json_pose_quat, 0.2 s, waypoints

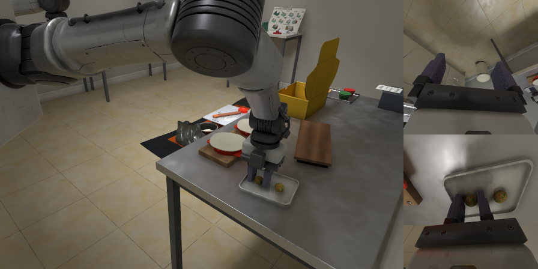R 77 -680 20, 0 0 -100, -49 -87 0, 29. L 447 -35 237, 0 0 -100, 0 -100 0, 94. Base. Camera -488 -551 442, 88 3 -47, 5 -100 1
{"right": {"position": [0.077, -0.680, 0.020], "rotation": [0.001, -0.967, 0.256, 0.002], "gripper": 0.029}, "left": {"position": [0.447, -0.035, 0.237], "rotation": [0.000, 1.000, 0.000, 0.000], "gripper": 0.094}, "base": [0.000, 0.000, 0.000]}

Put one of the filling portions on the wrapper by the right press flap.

{"right": {"position": [0.076, -0.680, 0.020], "rotation": [-0.004, -0.967, 0.253, 0.004], "gripper": 0.024}, "base": [0.000, 0.000, -0.001]}
